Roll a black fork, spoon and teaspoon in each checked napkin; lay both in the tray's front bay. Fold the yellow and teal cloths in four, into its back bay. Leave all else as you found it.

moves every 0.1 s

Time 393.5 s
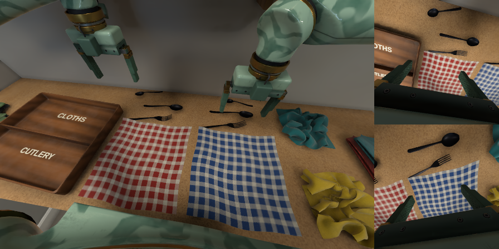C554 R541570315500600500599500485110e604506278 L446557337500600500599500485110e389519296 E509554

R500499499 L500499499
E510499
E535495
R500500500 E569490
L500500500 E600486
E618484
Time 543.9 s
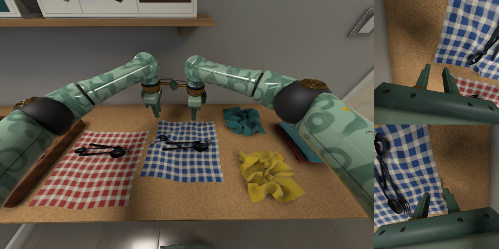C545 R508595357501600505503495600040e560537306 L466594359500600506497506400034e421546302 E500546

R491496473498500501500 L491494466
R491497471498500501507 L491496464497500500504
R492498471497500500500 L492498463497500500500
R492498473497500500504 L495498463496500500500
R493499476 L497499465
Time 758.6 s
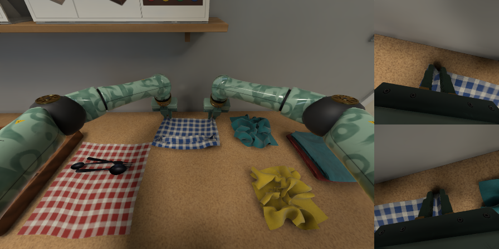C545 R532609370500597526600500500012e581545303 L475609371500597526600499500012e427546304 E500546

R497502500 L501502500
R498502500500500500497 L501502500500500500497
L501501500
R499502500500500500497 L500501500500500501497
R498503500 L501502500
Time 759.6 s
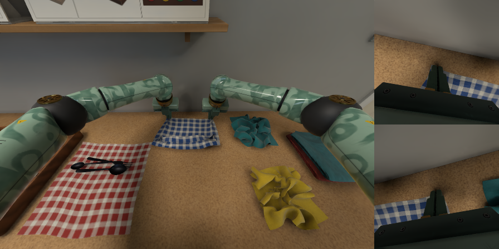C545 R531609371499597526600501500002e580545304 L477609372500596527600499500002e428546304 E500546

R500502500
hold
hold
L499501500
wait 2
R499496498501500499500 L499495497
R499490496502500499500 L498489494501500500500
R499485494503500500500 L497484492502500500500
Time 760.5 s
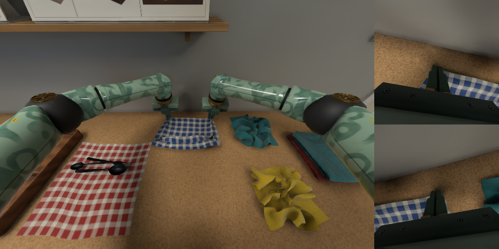C545 R530607369500596527600500500002e581544303 L476606370501596527600499500002e426544303 E500546

R498483492503499500500 L498483490502500501500
R499483491503499499500 L498483489502500501500
R499483490503500499500 L497483489503500500500
R498482488503500500500 L497482487504500500500
R497482486504500500500 L496481486504500500500
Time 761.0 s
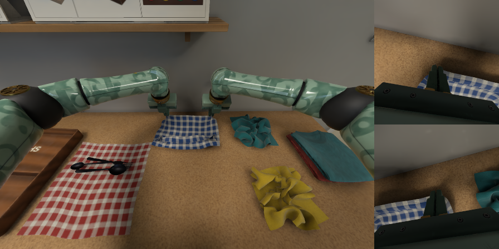C545 R529599365500595533600500501002e586539302 L475598365500595532600500500002e419539302 E500546

R497482484504500500500 L497482485504500500500
R497483483504500500500 L497483484504500500500
R498483482505500500500 L496484482504500501500
R497484480505500500500 L496484481505500501500
R497485478504500500500 L497485479505500500500
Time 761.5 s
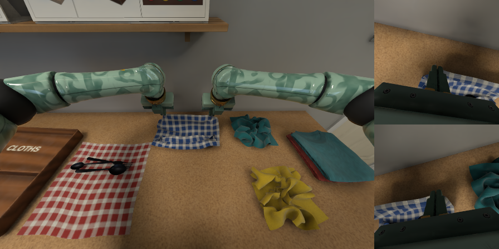C545 R528589355499591542600500501002e592533299 L474589355500591541600500500002e411533299 E500546

R497487478504500499500 L497487478504499500500
R498489477504500499500 L496490477504500500500
R498492476504500500500 L497492476504500500500
R498494474504500500500 L498494475504500500500
R499496474504500500500 L498495475504500501500
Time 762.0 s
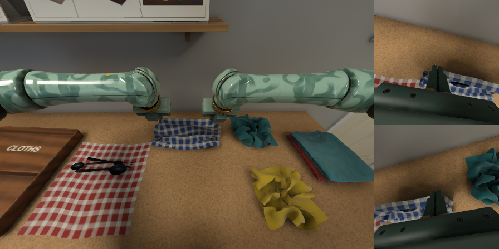C545 R526584343500587549600500501002e596529297 L473584343500587549600499500002e404529295 E500546

R499497474504500500500 L498497475504500501500
R500500475504500500500 L498500475504500500500
R500504476504501499500 L499504476505500500500
R500508477504501499500 L500508476504500501500
R500511478504500499500 L500510478504500501500
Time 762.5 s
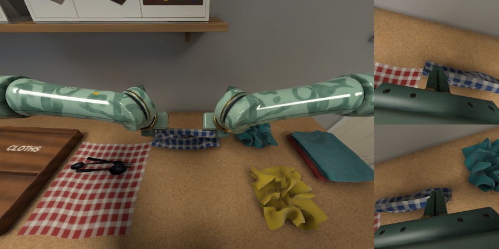C545 R526586331500583556600500500002e598527296 L472586330500583556600500500002e401528294 E500546

R501512480504500500500 L500512481504500500500
R501514482503500500500 L499514483503499500500
R500516484503500500500 L499516484503500501500
R500517486503500500500 L500517486503500501500
R501517488503500499500e494508504 L499517488503500500500
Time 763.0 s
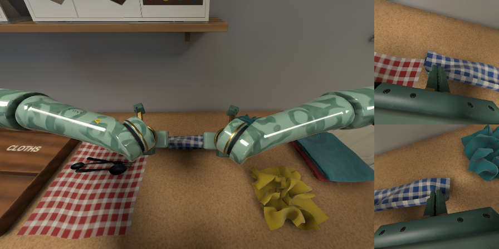C545 R526593323499579561600500501002e596531297 L472593323500580560600500500002e402532295 E500546

R501517491502500499500 L499517490502500500500
R500517492502500500500 L499517492502500500500
R501517494502500500500 L500517494503500501500
R501515495502500500500 L500515495
R501509497 L499509497
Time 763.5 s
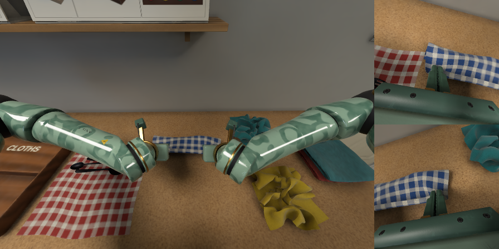C545 R526602319499577564600500501002e594537298 L472602319500577564600500500002e404539296 E500546

hold
hold
R501500500500501499500
hold
hold
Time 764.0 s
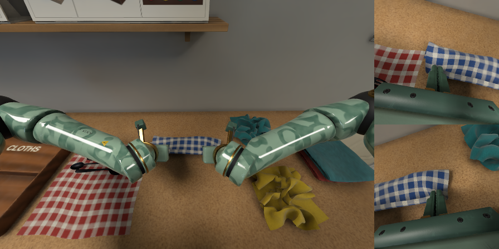C545 R526603319500577564600500500002e594538299 L472602319500577564600500500002e404540296 E500546

hold
R500499498 L500501498501500500500
R500500495501500499500 L500502495502500500500
R500500493502500499500 L500503493502500501500e506500503
R501501492 L500503492502499501500
R501502492501500500500 L500503492
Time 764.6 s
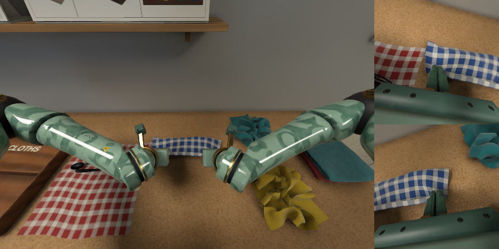C545 R526603316500575566600500501002e592539299 L473603316500575566600500500002e406541297 E500546

R500503492501500500500 L500503492501500500500
R500503492501500500500 L500503493
R500503493 L500503493501500500500
R501502496
hold
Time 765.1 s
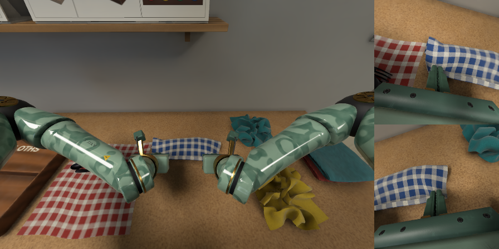C545 R526605313500574567600500501002e591541300 L473605313500574567600500501002e407543297 E500546

hold
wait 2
R500502499501501500500 L499502499
R500505499 L499504498500500501500
hold
hold
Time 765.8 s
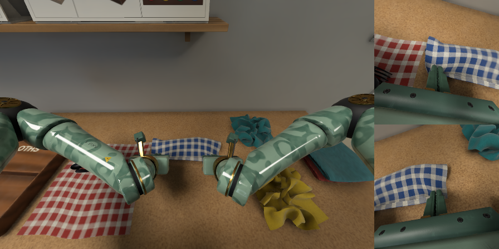C545 R526606313500574567600500500002e591542300 L473606313499574567600500501002e407543297 E500546

hold
R501500499500500500510 L498501499499500500510
R502500499500500500511 L497501499499500500511
R502499498
R503499498499500499507 L498499499500500500507
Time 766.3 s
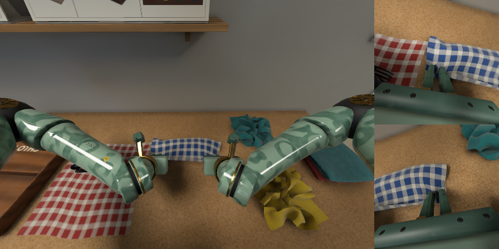C545 R527606313500574567600500500013e591542300 L472606312499575567600500501013e406543297 E500546

L498499499
R502500499500500500500 L498499499
hold
hold
hold
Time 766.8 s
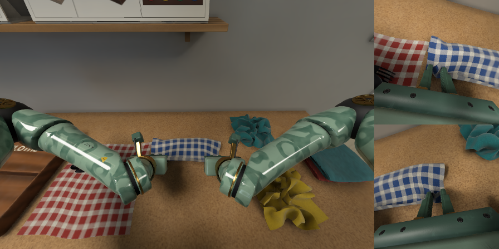C545 R528606312500574567600500500020e592542299 L471606312499575567600500501020e405543296 E500546

R501496491497500500505 L499497491497500500505
R502494483494499500510 L498494483495501500510
R501491485493496499500 L499492486493503502500
R500491492493493496505 L500492493493506504505
R500490498493491494500 L500491498492509505500
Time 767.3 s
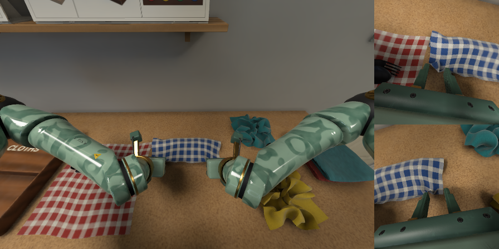C545 R528603307499580560600497506035e594538299 L471603307500580560600503496035e404540296 E500546

R500489499493489494506 L499489497492511506506
R501488499492488493500 L499487497492512507500
R501488498492488492506 L499487498492512507506
R500488499492487492500 L499488499492513508500
R500490499492486493505 L499490499492513508505
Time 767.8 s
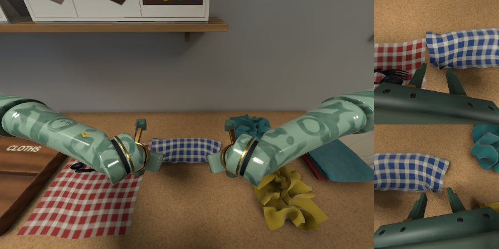C545 R528597307499588547595487528047e598530297 L470597307501588548595513473047e400532294 E500546

R501492500492485493500 L500493499492514507500
R500494501493485494504 L501494500492516506504
R499495501494483495500 L501496501493517505500
R499496502494482496503 L501496503494517504503
R499497503494482496500 L501496503494518504500
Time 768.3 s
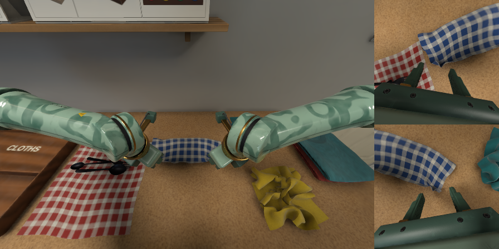C545 R528594307496594534581483556059e602529294 L470595307504594535582517446059e397530292 E500546

R498497505495482496504 L501496504494518504504
R498496506495482496500 L501497505494518504500
R498496507495482496503 L502497507494518504503
R498497508495482496500 L502497508494518504500
R498498508495482496503 L502497508495518504503
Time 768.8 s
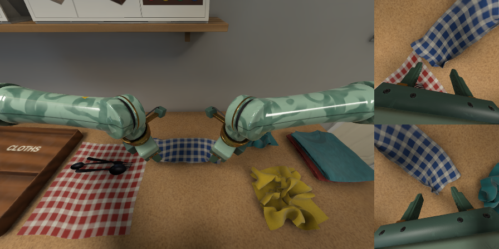C545 R527593310494597524560484578066e603530294 L471593310506597524561515422066e396531291 E500546

R498498509495483496500 L502497509495517503500
R498498509495484497503 L502497509495517503503
R497498510495484497500 L501498510495516504500
R497498510495484497503 L502499510495516504503
R497498511495485497500 L502499510495515503500
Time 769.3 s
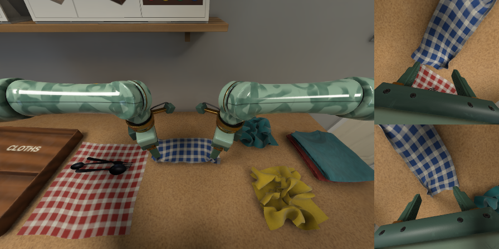C545 R526592315495599512533490594075e600531295 L472592315505599512534510406075e399531293 E500546

R498499511496486497503 L501499510495514503503
R498499510496486497500 L502498510496514503500
R498499510496486497500 L502498510496513503500
R498499510496488497500 L502499510496512503500
R498499509497489497500 L501500509497511502500
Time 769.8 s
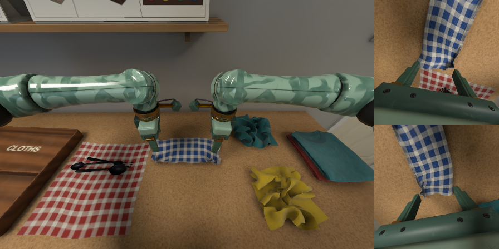C545 R525592321499600501505499600078e595532298 L473592321501600502507502400078e404532296 E500546

R499499505 L501499506498507501500
R499499501500498500503 L500499502499502500503
L500499499500500500500
R500500500500500500500
R500500500
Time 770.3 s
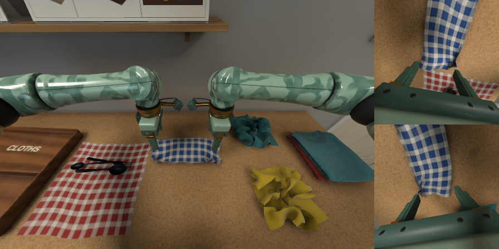C545 R524592323500600500499500600081e593532299 L473592323501600500500500400081e405533297 E500546

L500500500
hold
hold
R493500503500500501500 L505500502
R486501506500500502500 L511502504500500498500
R483504508500500503500 L514504505500500497500
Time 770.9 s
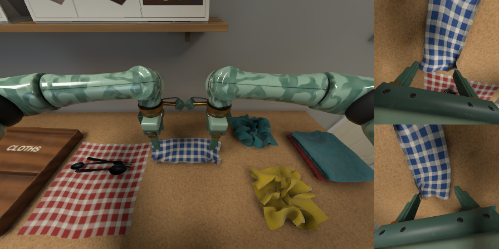C545 R522592324499600500499500600081e591533300 L475592324501600500500500400081e407533297 E500546

R483506508501500503503 L513505505501500497504
R484507507501500503500 L513506505501500497500
R486508507500500503504 L511508504500500497505
R489510505500500504500 L508510504500500497500
R493511503 L505512503501500497500
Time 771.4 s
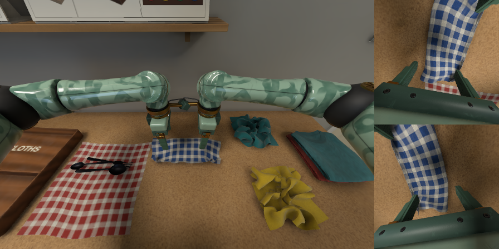C545 R514596328493600500499500600086e586538302 L481596326507600500500500400086e411538299 E500546

R497514502501500502500 L503514501
R499516501 L501516500500500499500
R500517500 L500517500
R500516500 L500516500
R500515499 L500515499
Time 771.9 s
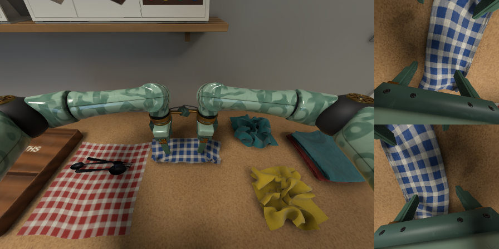C545 R513605329491600500499500600086e585544302 L482605327508600500500500400086e411544299 E500546

R500512499 L500513500
R500507499 L500507500
hold
hold
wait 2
R500501500500501500500 L500501499
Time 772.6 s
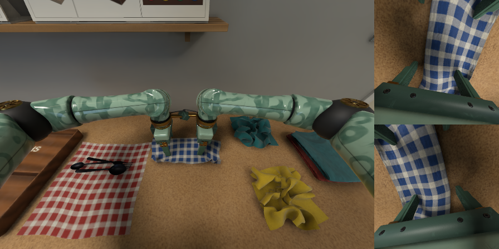C545 R513608328491600500499500600086e585546302 L482608327508600500500500400086e411546299 E500546

R500502500 L500502499
hold
hold
hold
R500500500500500500497 L500500499500500500497
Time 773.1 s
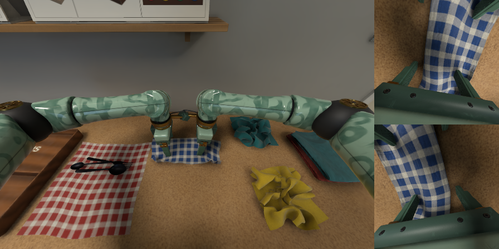C545 R513609329491600500500500600086e585546302 L482609327508600500500500400086e411546299 E500546

hold
R500499500500500500497 L500500499500500500497
R500499499
R500499499500500500497 L500499500500500500497
hold
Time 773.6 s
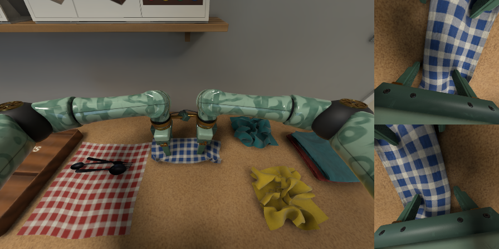C545 R513609329491600500500500600077e585546302 L482609327509600500500500400077e411547298 E500546

R500500500500500500497 L500499500500500500497
hold
R500500500500500500497 L500499499500500500497
hold
R500499499500500500497 L500500499500500500497
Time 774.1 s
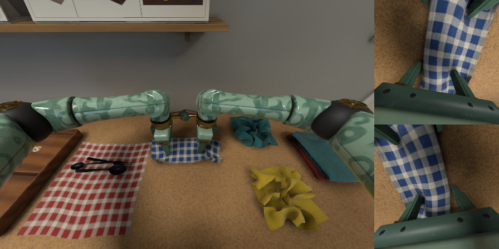C545 R513609329491600500500500600071e585546302 L482609327509600500500500400071e411546299 E500546

hold
R500499499500500500497 L500500500500500500497
L500499500
R500500500500500500497 L500499499500500500497
hold
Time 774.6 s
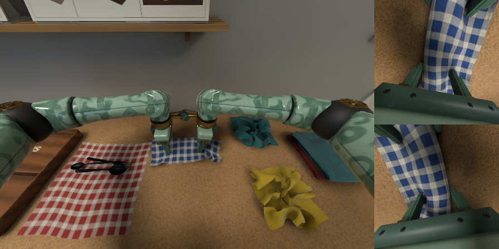C545 R513609329491600500500500600063e585546302 L482609327509600500500500400062e411546299 E500546

R500500499500500500497 L500499500501500500497
hold
R500499500500500500497 L500500500500500500497
R500499500 L500500499
hold
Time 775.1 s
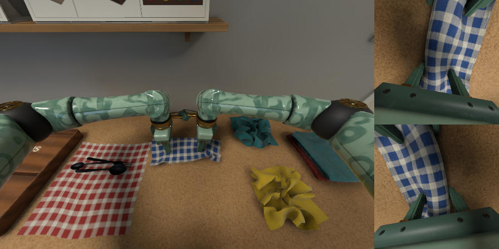C545 R513609329491600499500501600057e585546302 L482609327509600500500500400056e411546299 E500546

hold
R500500499501500500497 L500499500500500500497
hold
R500500500500500500497 L500500499500500500497
L500500499
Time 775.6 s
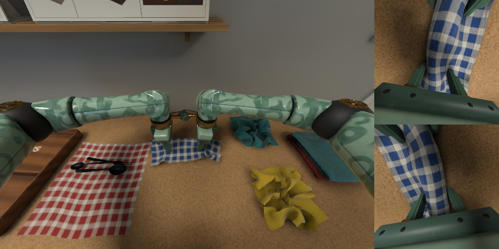C545 R513609329491600500500500600051e585546302 L482609327508600500500500400050e411546299 E500546

R500500500500500500497
hold
R500500499500500500497 L500499500500500500497
hold
R500501500500500500497 L500500500500500500497
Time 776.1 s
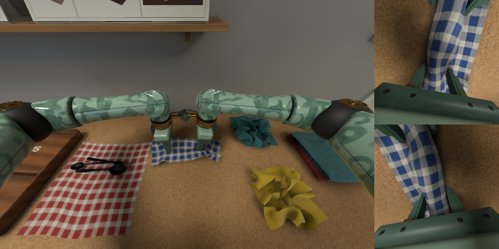C545 R513609329491600499500501600046e585546302 L482609327508600500500500400047e411546299 E500546

L500500499
L500500499500500500497
hold
R501500500501500500497 L500500500500500500497
hold
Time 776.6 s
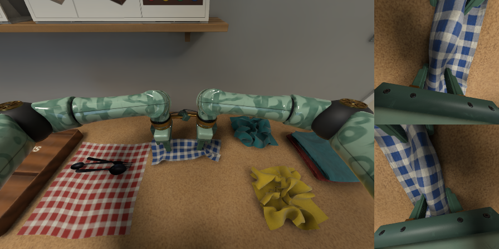C545 R513609329491600500500500600041e585546302 L482609327509600500500500400038e411546299 E500546

R500501500500500500497 L500500500500500500497
hold
R500501499500500500497
hold
R500502499500500500497
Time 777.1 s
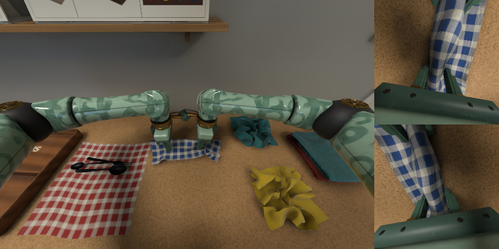C545 R513608329491600500500500600038e585546302 L482609327509600500500500400036e411546299 E500546

hold
R500501500500500500497 L500500500501500500497
hold
R500501500500500500497 L500500500500500500497
hold
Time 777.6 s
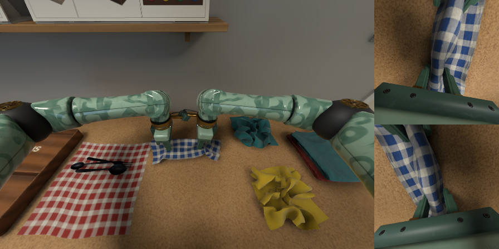C545 R513609329491600500501500600031e585546302 L482609327509600500500500400030e411546299 E500546

R500501500500499500497 L500500500500500500497
hold
R500501500500500499500 L500500500
R500501500500500499497 L500500500500500500497
R500501500500500500500
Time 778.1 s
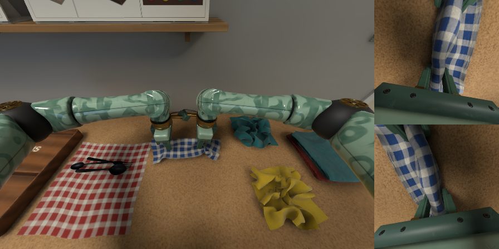C545 R513608329492600500500500600028e585546302 L482609327509600500501500400025e411546299 E500546

R500502500500500500497 L500500500500500500497
hold
L500500500500501500497
hold
hold
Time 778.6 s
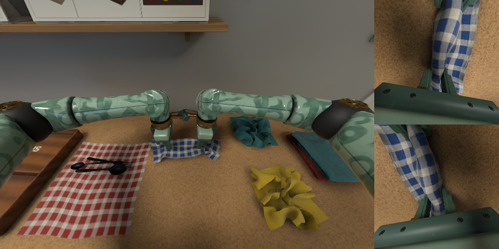C545 R513608329491600500499500600027e585546302 L482609327509600500500500400020e411546299 E500546

L500500500501500500497
hold
L500501500500500500497
hold
R500501500500501500500
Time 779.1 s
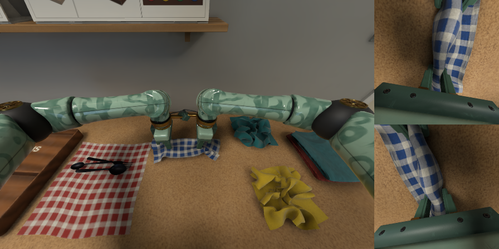C545 R513609329491600500499500600027e585546302 L482609327509600500500500400017e411546299 E500546

hold
L500501500500500500497
hold
hold
hold
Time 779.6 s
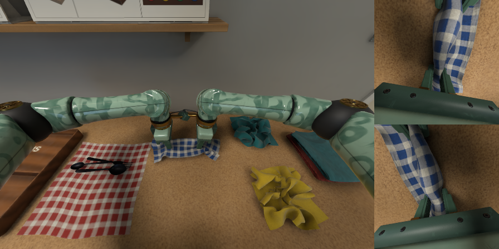C545 R513609329491600500499500600027e585546302 L482609327509600500500500400016e411546299 E500546

hold
L500501499500500500497
hold
L499501500
hold
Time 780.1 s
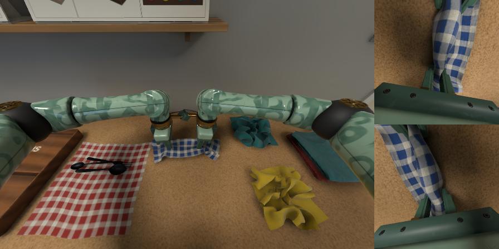C545 R513609329491600500500500600027e585546302 L482609327509600500500500400014e411546299 E500546

hold
hold
R501499501 L499499500
R501497501 L499497501500500501500
R501495501 L499495501
R501494500 L500493500500500501497
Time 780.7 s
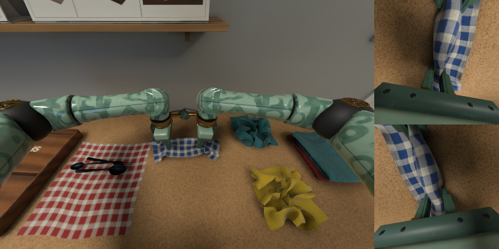C545 R513608329491600499500501600027e585546302 L482608327508600500500500400014e411546299 E500546

R500493499 L500492499
R500493500 L500492499
R500492500 L500492499
R500492499 L500492499
R500492498501500500497 L500493499
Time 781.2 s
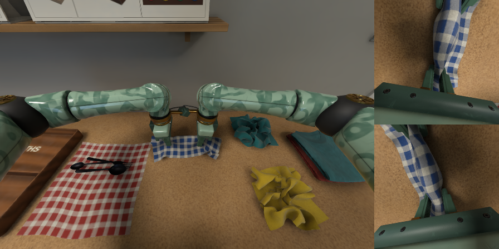C545 R513604328491600500500500600026e585543302 L482604327508600500501500400013e411543299 E500546

R500493499 L500493499
R501494499 L500494499
R501494499 L500494499
hold
R500498499
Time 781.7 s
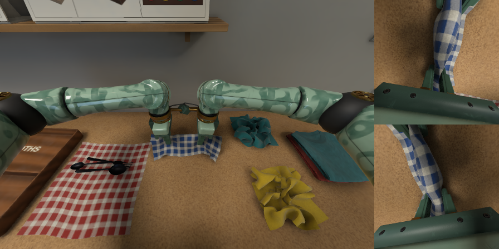C545 R513601328491600501500499600026e586542302 L482601327508600500500500400013e411541299 E500546

hold
hold
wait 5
R500494499501500499500 L500494499502501500500
R500488498503500499500 L500488498504501500500
R500484496505500500500 L500484497505500500500
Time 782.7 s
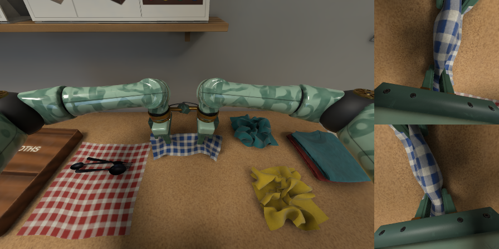C545 R513599328492600502500498600026e586540302 L482599327508600503500503400013e410540299 E500546

R500483496505499500500 L500483497505500500500
R500482497505499500500 L500482497505500500500
R500481497506500500500 L499481498506500499500
R500480496506500500500 L500480497507500500500
R500480496507500500500 L500480497507501500500
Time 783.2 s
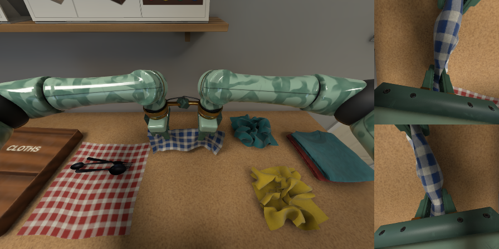C545 R513591327491599511500488599026e588534301 L482591326509599512500512401013e408534298 E500546

R501481497507500500500 L500481497506500500500
R500482498506500500500 L499482498506500500500
R500483498505500499500 L499484498506500500500
R500486498504500499500 L500486497505500500500
R500491498503500500500 L500491498
